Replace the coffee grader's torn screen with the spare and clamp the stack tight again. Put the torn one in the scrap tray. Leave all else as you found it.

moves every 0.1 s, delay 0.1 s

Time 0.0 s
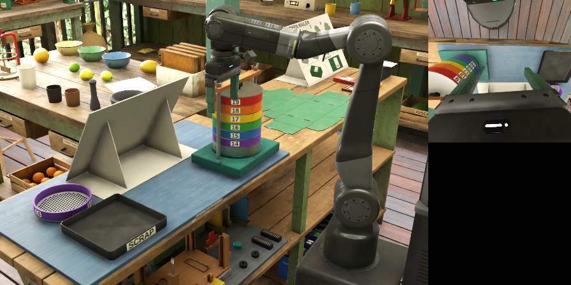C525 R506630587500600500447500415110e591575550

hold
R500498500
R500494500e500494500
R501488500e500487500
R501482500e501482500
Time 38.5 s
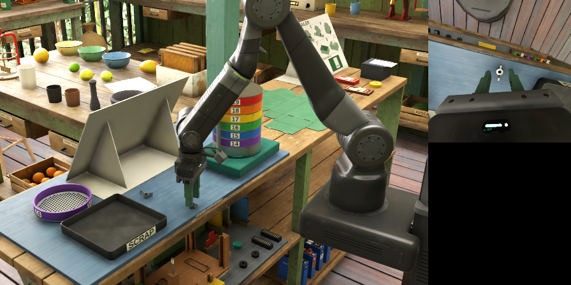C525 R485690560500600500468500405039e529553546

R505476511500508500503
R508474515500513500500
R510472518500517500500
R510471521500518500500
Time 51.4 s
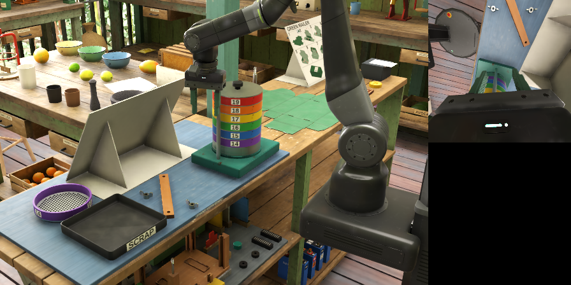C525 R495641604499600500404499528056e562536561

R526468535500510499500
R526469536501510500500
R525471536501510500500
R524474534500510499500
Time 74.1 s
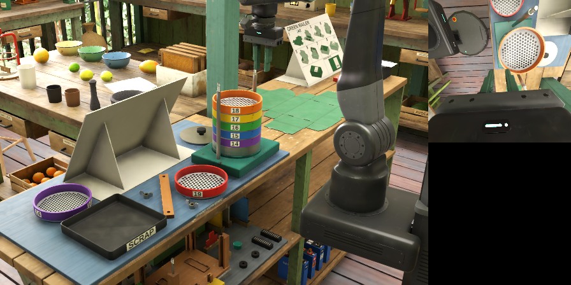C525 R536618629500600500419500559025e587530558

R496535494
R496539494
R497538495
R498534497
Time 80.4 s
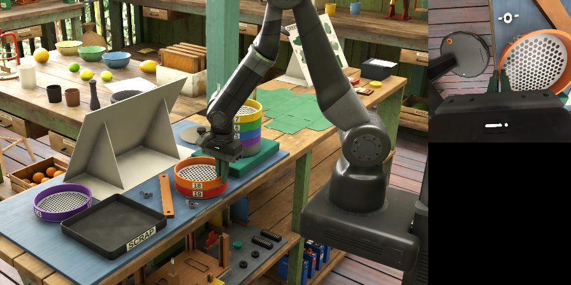C525 R506686578500600500419500559005e542544557

hold
R501500500500500500520
hold
hold
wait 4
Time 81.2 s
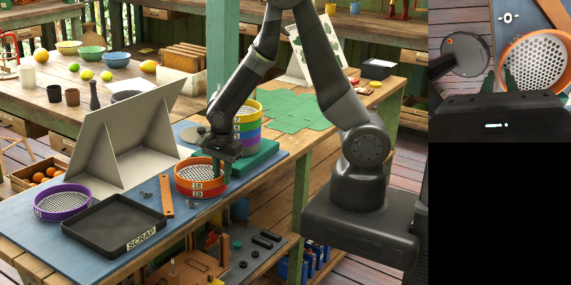C525 R506686578500600500419500559025e542545557

hold
R501494500
R501487500
R501481500
R502478502
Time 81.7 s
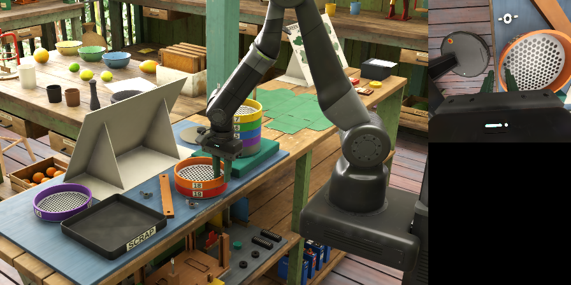C525 R506683578500600500419500559025e544543556

R507474508
R513470516
R517467524
R520465530
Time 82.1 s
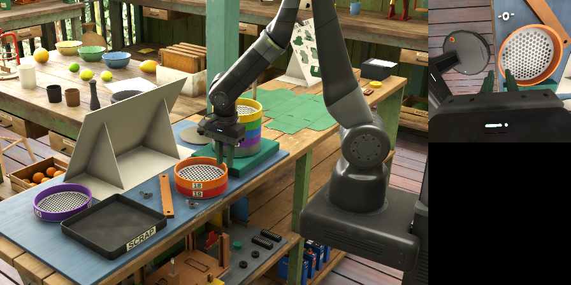C525 R508672582500600500419500559025e556538556

R523465533
R524466535
R524468537
R523469539
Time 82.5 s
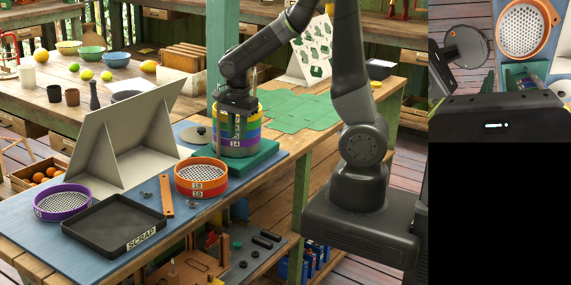C525 R518656596499600500419500559025e572533558

R522471539
R521473539
R519477536
R517482533
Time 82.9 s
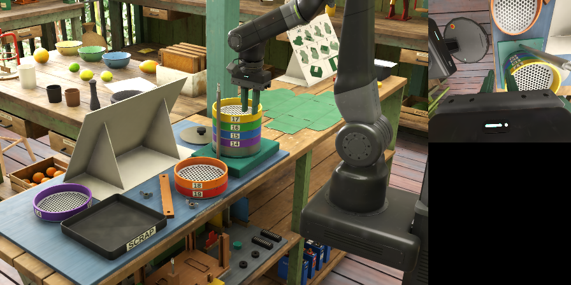C525 R528643613499600500419500559025e580531559

R514488528
R510495521
R505504511
R501510503
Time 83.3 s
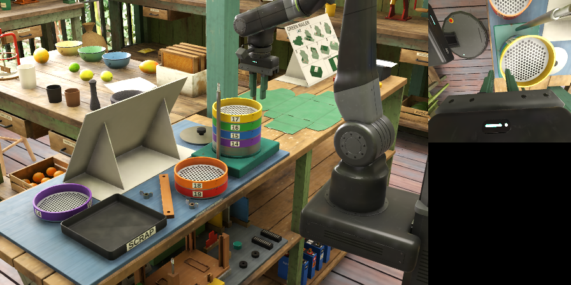C525 R534638626499600500419500559025e581532562

R500510500
R500507499
R501503499
hold
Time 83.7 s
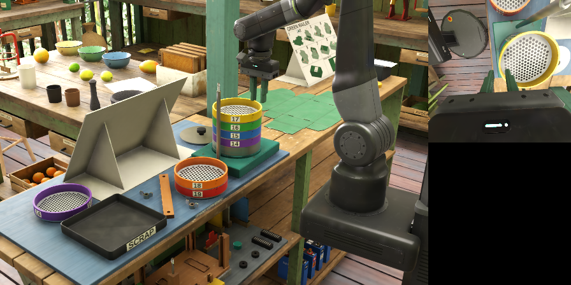C525 R534642627500600500419500559025e579532564

hold
R500507499
R500515499
R500517500
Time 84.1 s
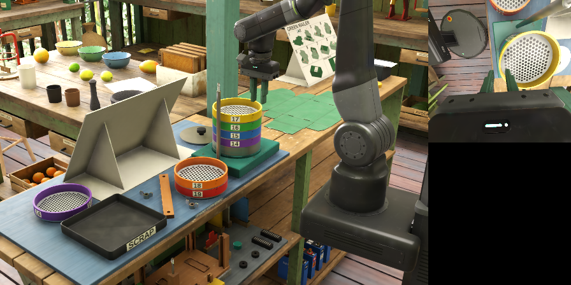C525 R534643627500600500419500559025e579532564

R500516500
R500516499
R500515499
R500511499
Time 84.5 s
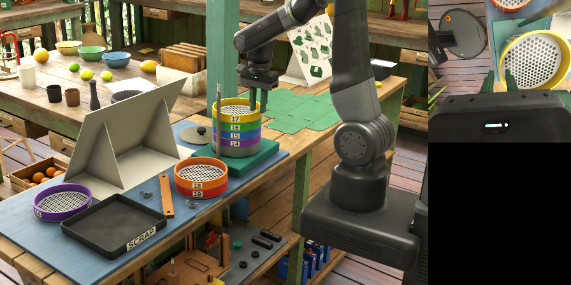C525 R534651627500600500419500559025e575533568

R501507499
R501503499
hold
hold
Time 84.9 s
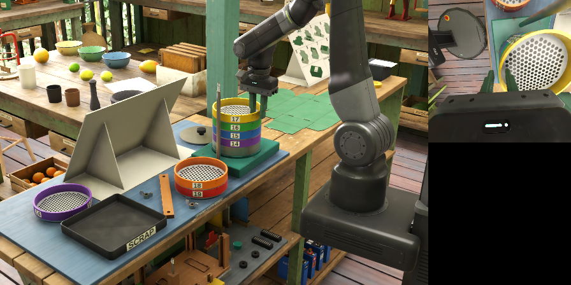C525 R534655627500600500419500559025e573534570

R500499500500500500476
hold
hold
R501500499
hold
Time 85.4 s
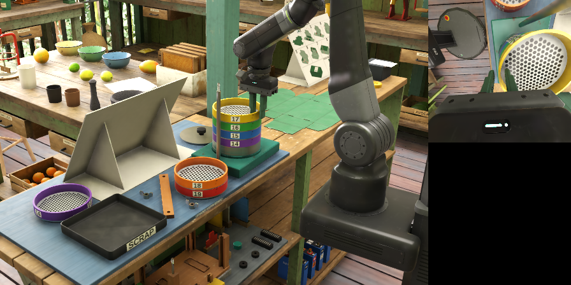C525 R534655627500600500419500559012e573534570

hold
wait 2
R500496499
R500492499
R500487500
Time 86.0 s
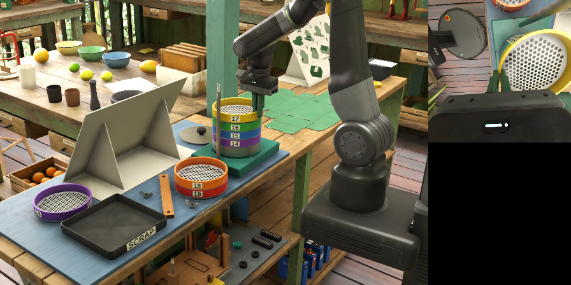C525 R534654627500600500419500559005e573534569

R502484498
R510485491
R518487482
R523490472
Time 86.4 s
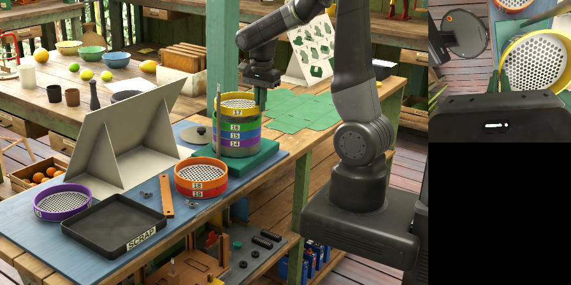C525 R537648624500600500419500559005e577533566

R521492465
R515495460
R508497456
R498500455
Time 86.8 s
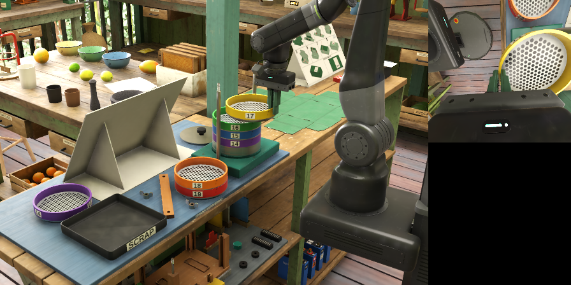C525 R544645608500600500419500559005e590530554

R489502456
R480505459
R473508464
R465511470
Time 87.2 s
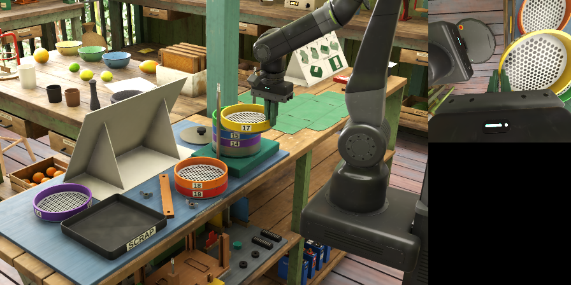C525 R539647589501600501419500559005e598530548

R461513476
R458516483
R458518488
R460519493
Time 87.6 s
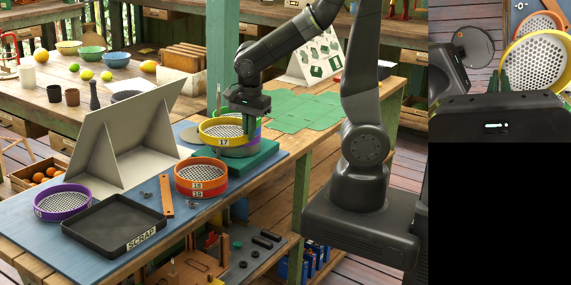C525 R522654580501600500419501559005e584530551

R464519497
R471519499
R478518501
R488516501
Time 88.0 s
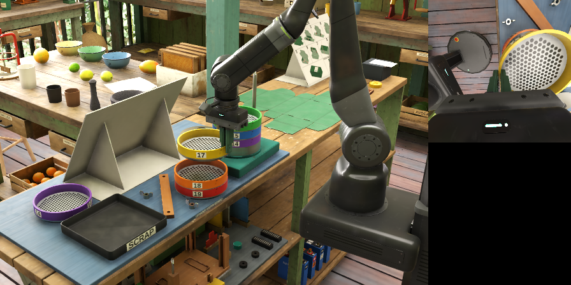C525 R508662578501600500419501559005e566534553

R496514501
R501510500
R501505500
R501502500
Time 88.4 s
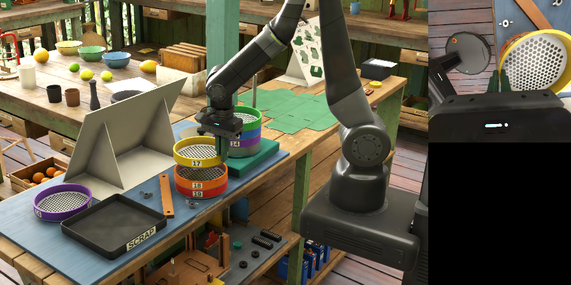C525 R506668578500600500419501559005e558537554

hold
hold
hold
R500507500
R500516500
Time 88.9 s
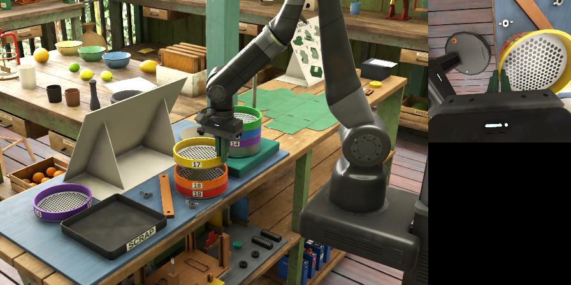C525 R506669578500600500419500559005e557537555

R501519500
R501517500
R501511500
R501506500
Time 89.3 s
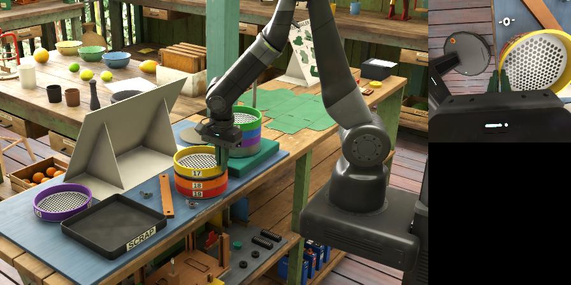C525 R505677578500600500419501559005e550540555

hold
hold
hold
R501500501500501500520
hold
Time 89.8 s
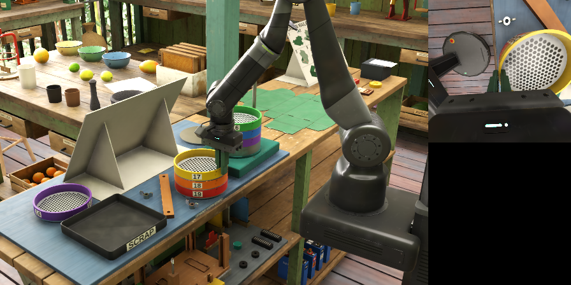C525 R506678578500600500419500559005e548541556

R501499500
hold
hold
hold
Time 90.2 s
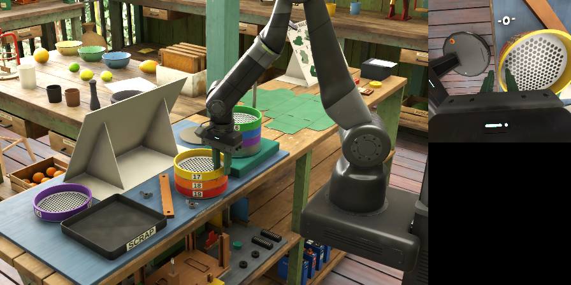C525 R506678578500600500419500559025e548541556

R501494500
R501487500
R501482500
R502479502
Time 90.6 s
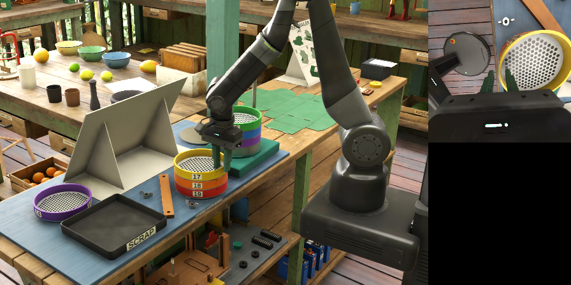C525 R506675578500600500419500559025e551540555

R509475513
R518473525
R524472533
R527473538
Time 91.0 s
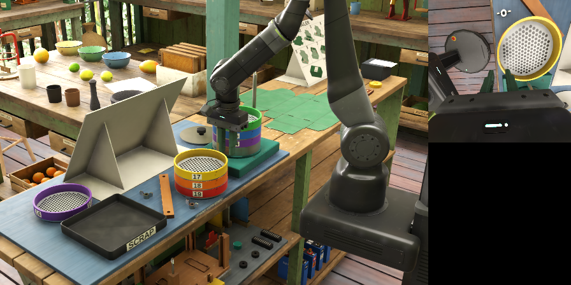C525 R511664586500600500420500559025e562535556

R528475541501499500500
R527477542
R526478543
R525480543
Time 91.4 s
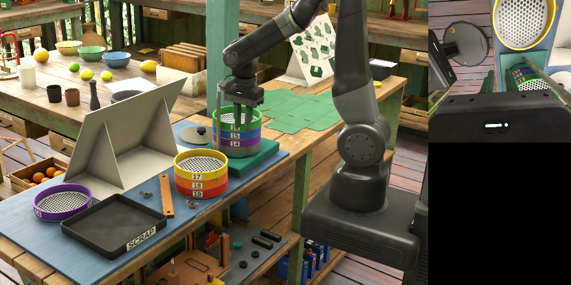C525 R522653604499600500419499559025e574532559

R523483541
R520486537
R515490532
R511495526
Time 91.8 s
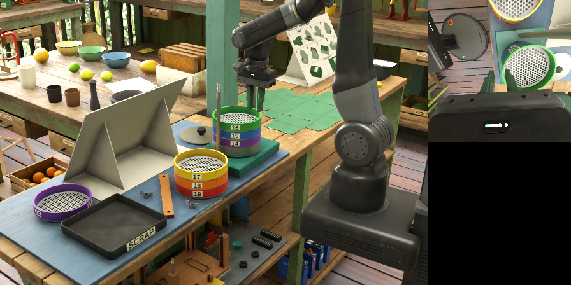C525 R532645621499600500419499559025e579532562

R507504514
R503511504
R500511499
R500507499500500500500
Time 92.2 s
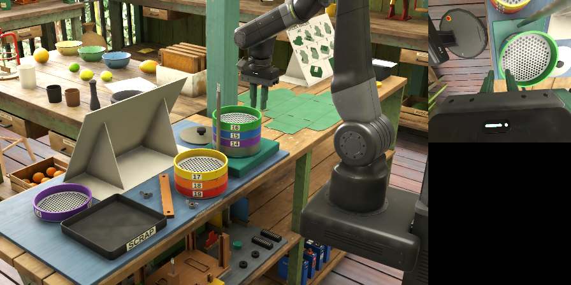C525 R534648627500600500419500559025e577533566

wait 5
R500500499
hold
hold
hold
R500507499
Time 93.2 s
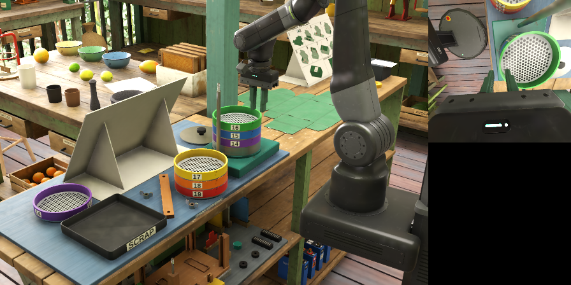C525 R534649627500600500419500559025e576533567

R500514499
R500517500
R500517499
R500516499
